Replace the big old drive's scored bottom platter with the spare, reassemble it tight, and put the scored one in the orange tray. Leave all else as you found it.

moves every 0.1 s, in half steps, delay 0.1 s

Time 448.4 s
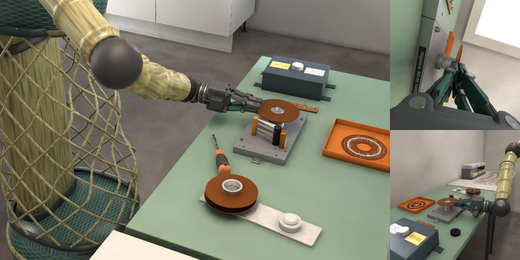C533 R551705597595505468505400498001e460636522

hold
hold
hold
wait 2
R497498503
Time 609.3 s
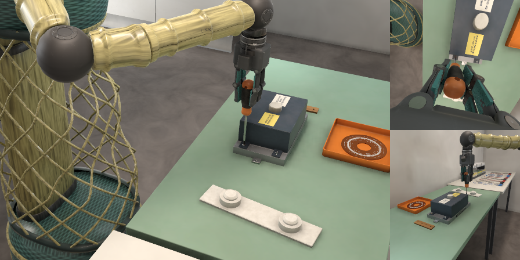C533 R540676562500600499584500446030e437620501

hold
R500498502500502500500e498510501
R500494502500496500500e498504500
R500494500500462500500e499494498
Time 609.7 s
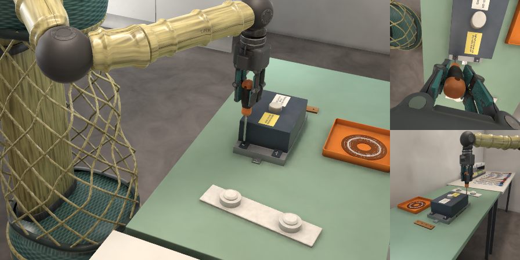C533 R540676562500600500582500443030e437621501

R500496500500426500500
R500500500500408500500e502488499
R502500500500402500500
R500500500500400500500e502488499
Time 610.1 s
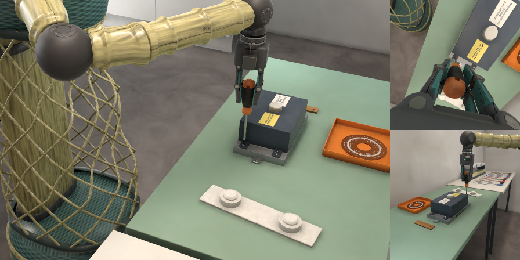C533 R540676562500600500599500487030e437619500

R500498500500400500500
R500500502500400500500e500490498
R502498500500400500500
R501498502500400500500e502490499
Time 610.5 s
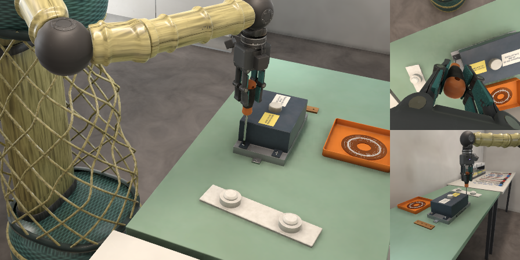C533 R540676562500600500581500559030e438616500

R500498502500400500500e500492498
R500500502498400500500e499492498
R502498500500400500500
R501498502500400500500e502486499
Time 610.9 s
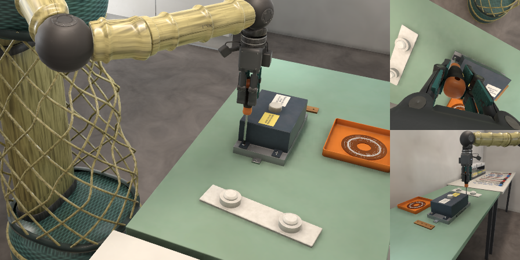C533 R540676562500600500518500598030e438614499

R501498502500400500500e499494498
R500500502500400500500
R500500502500398500500e500488498
R500500502500400500500e502496500
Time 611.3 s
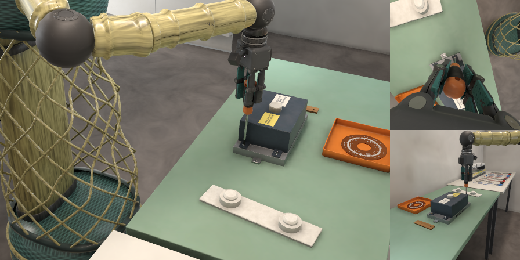C533 R541676562500600500446499584030e439610499

R500498502500400500500
R500498502500400500500e499490498
R500500502500400500500
R500500502500400500500e499492498
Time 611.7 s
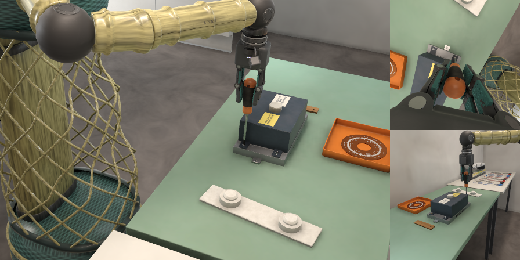C533 R541676562500600500403500523030e439608499

R500498502500400500500e502496500
R500498502500400500500
R500498502500400500500e499490498
R500500502500402500500e502494500
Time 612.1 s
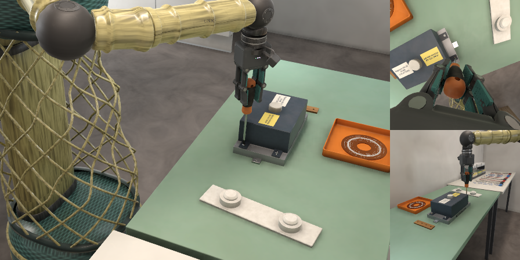C533 R541676563500600500413500450030e440606499

R500502500500430500500
R500506500500466500500
R500506502500504500500e498508500
R500504502500538500500e496512499
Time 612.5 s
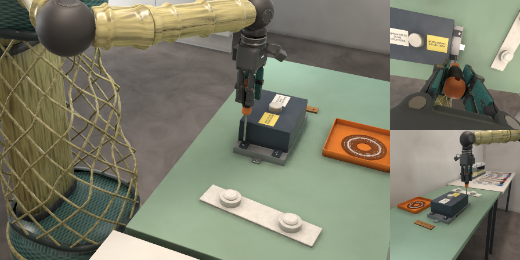C533 R541677563500600500450500414030e440605499

R500504500502568500500
R500504500502590500500e500512502
R502504500500602500500e500516502
R500504502500604500500e500514502
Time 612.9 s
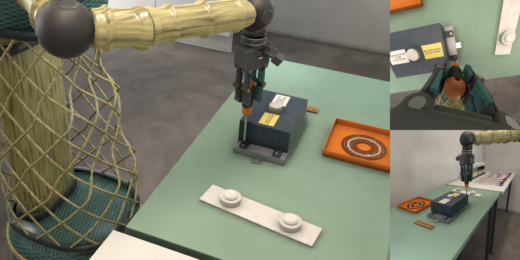C533 R541677562500600500417500444030e439607499

R500504500500604500500e500514502
R500504500500604500500
R500504500502604500500e500512502
R500504500500604500500e498516501
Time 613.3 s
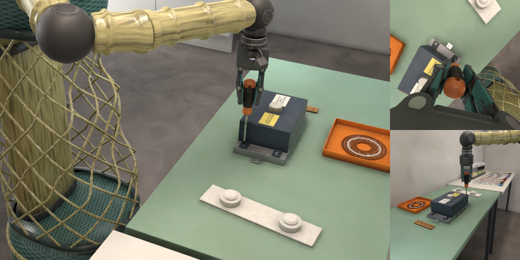C533 R541677562500600500402500517030e439608499

R500504500500604500500e498516501
R500504500500604500500e498514501
R500504500502604500500e498514501
R498504500502606500500e498514501
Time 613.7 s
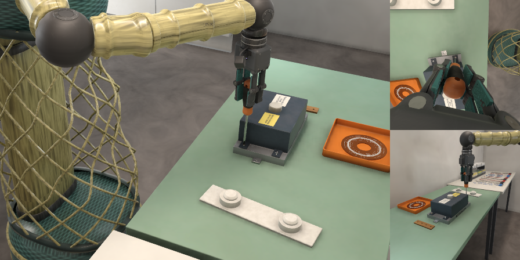C533 R541677562500600500441500581030e439611499

R498504501500604500500e498514501
R498504501500604500500e498514501
R500504500502604500500e498514501
R500504500502604500500e496516501
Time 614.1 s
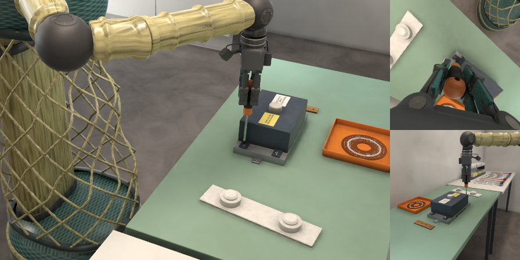C533 R541677562501600500515500599030e438614499

R500504502502604500500
R500504502502604500500e496514501
R500504502502604500500e495522503
R500504502502604500500e497520503
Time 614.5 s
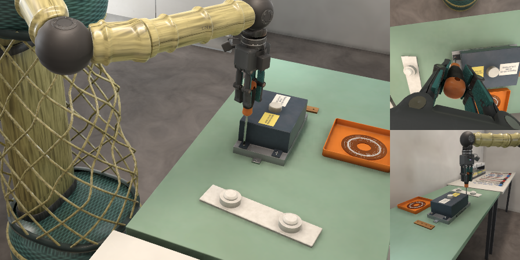C533 R541677562500600500580500561030e438616500

R500504502502604500500e494518500
R500504502500604498500e494516500
R500504502500604500500e497520503
R500504502500600500500
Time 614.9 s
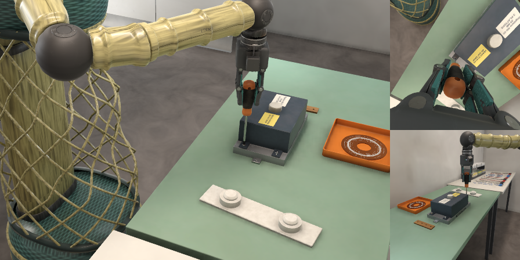C533 R540677562500600500599500488030e437619500

R500504502500566498500
Re496510501
R500504500502506500500
hold
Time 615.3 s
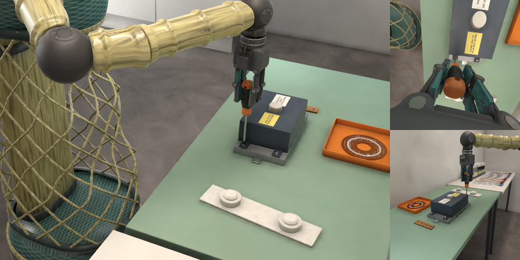C533 R540677562500600499583500444030e437621501

hold
R500498502
R500494502500494498500
R500494500500462500500e500492498
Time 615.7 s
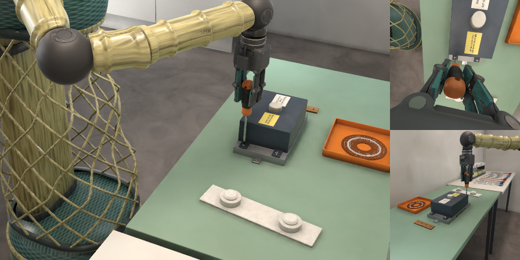C533 R540677562500600500582500443030e437622501

R500496500500428500500e500490498
R500500500500410500500
R500500500500406500500e499486496
R500498500500408500500e500492498
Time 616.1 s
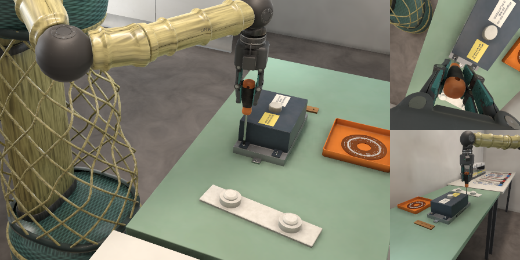C533 R540676562500600500599500486030e437619500

R500498500500408500500
R500498500500408500500e502486499
R500500502500408500500e500492498
R501498502498406500500e502490499
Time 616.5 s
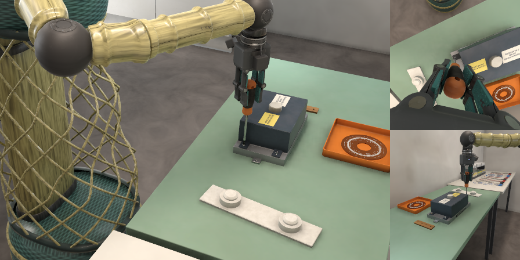C533 R540676562500600501585500553030e437616500

R502498500498406500500e502490499
R501498502500408500500
R500500502500408500500e500488498
R500498500500406500500e502494500
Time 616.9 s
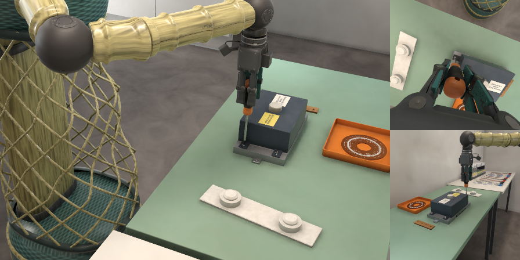C533 R541676562500600500530500595030e438614499

R500500502500406500500
R501498502500408500500e502488499
R501498502500408500500e504494501
R500500502500408500500
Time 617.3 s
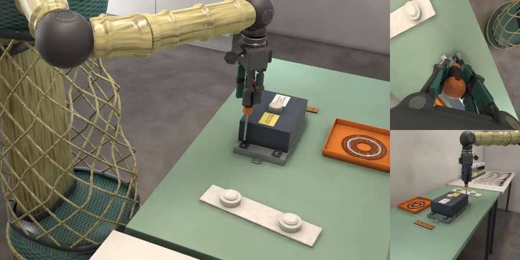C533 R541676562500600500461500592030e438612499

R500500502500412500500e500490498
R500502502500438500500
R500506502500470500500
R500506502500508500500
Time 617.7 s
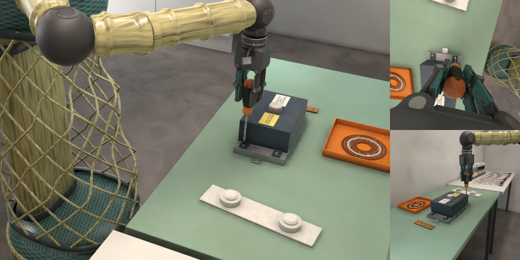C533 R541676562500600500415500553030e439610499

R500504502500540500500e500510502
R500504500500564500500
R500504500502578500500e498514501
R500504500502584500500
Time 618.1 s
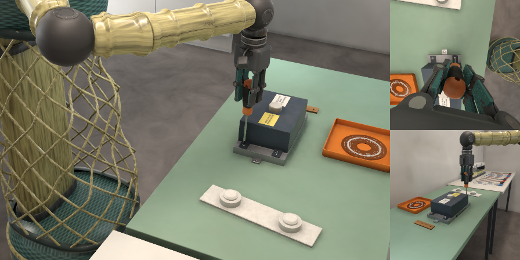C533 R541677562500600500430500571030e439610499

R500504500500586500500e498514501
R500504500500586500500
R500504500502588500500e498514501
R498504500502588500500e496518501
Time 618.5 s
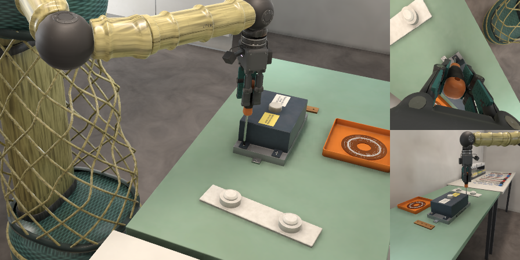C533 R541677562500600500485500599030e438612499

R498504501500584500500
R500504502502574500500e498512501
R500504500502566500500
R500504500502562500500e498512501
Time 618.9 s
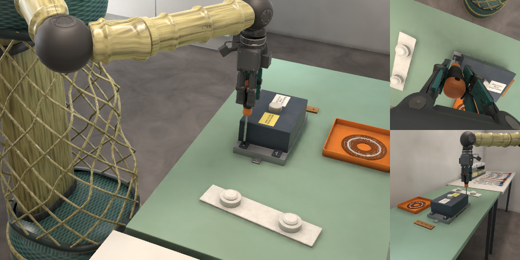C533 R540677562500600500544500590030e438615500

R500504502502560500500
R500504502500562500500e498512501
R500504502500562500500
R500504500502562500500e496514501
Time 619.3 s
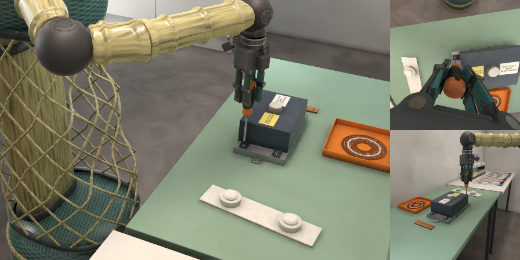C533 R540677562500600500578500562030e438616500

R500504500502562500500
R500504500502564500500e498512501
R500504500500560500500
R500504500500540500500
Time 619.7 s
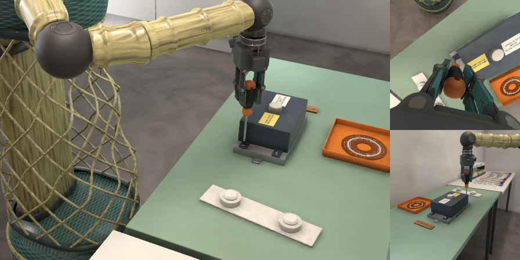C533 R540677562500600500597500524031e437618500

hold
hold
R500502500500496500500e500508502
R500498500500488500500
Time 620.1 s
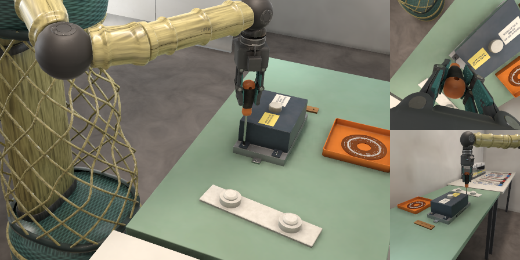C533 R540677562500600500600500509030e437618500

R500486500500482500500
R502474499498476500500
R507478498496454499500e506484500
R511488499494428499500e510488502
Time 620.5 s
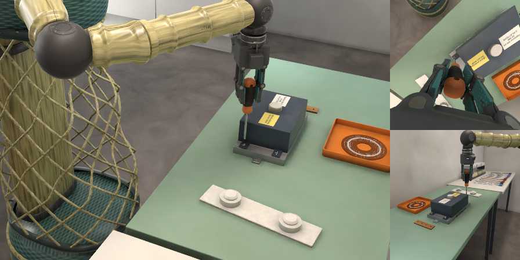C533 R541674562501600500597499522030e437617500

R513494497494410500500e512486503
R514496495494402500500e508482500
R514498495494400500500e508480500
R514498495492400500500e506480500
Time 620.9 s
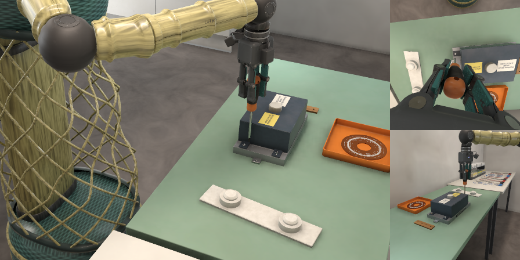C533 R543673561502600497565501576030e440614500

R514498495491400502500e510482502
R514498495491400504500e510484502
R516498494491400504500e510484502
R518498494493400504500e510484502
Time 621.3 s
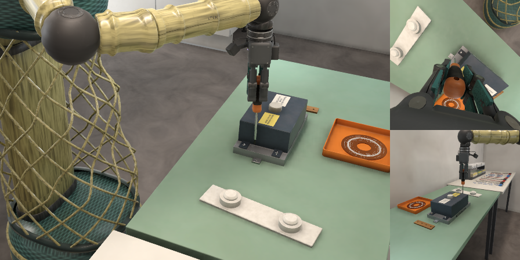C533 R546673560504600493495507600030e442610501

R518498494493402504500e508486502
R516496494493402504500e508484502
R517496496492402506500e508482502
R517498496492404506500e513484505
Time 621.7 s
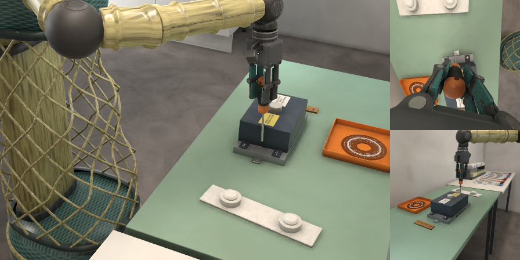C533 R550672558506599492428510569030e444606501

R518496494492404506500e513482505
R518496492494404507500e511486505
R518496492496406507500e509490504
R518496492498406508500e509490504
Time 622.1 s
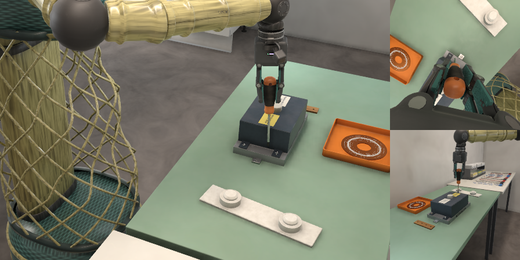C533 R554672557507599492400507502030e446603502

R518494492498406508500e511488505
R518494492498408508500e515490508
R518496494500408508500e513492507
R518494494500408508500e513490507
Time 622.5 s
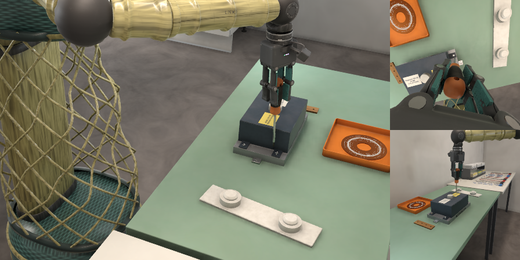C533 R558671555505600495422501437030e449601503

R516496496500412506500e513494507
R514492495503420505500e513494507
R509496496503438505500e511500507
R507498498501458502500e505502503
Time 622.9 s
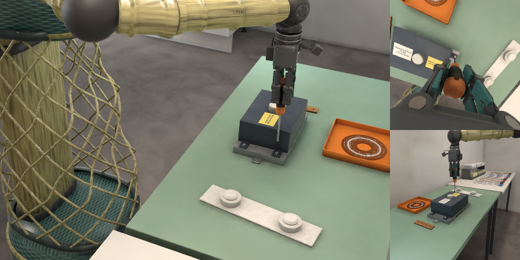C533 R562670553502600499477499403030e452599505

R502498499500480502500
R500496500500494500500
R500498502
R500500502500500500500
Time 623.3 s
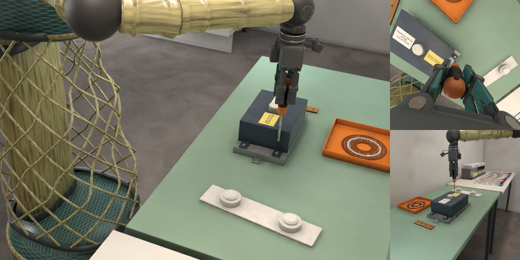C533 R563670553500600500496500400030e452599506

R500502502
R500508502
R500514502500500502500
R500516502
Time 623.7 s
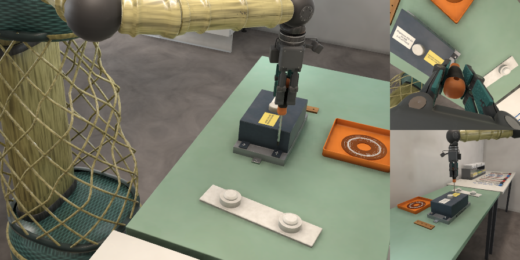C533 R563671553500600500497500400030e453600506

R500514502
R500508502
hold
hold
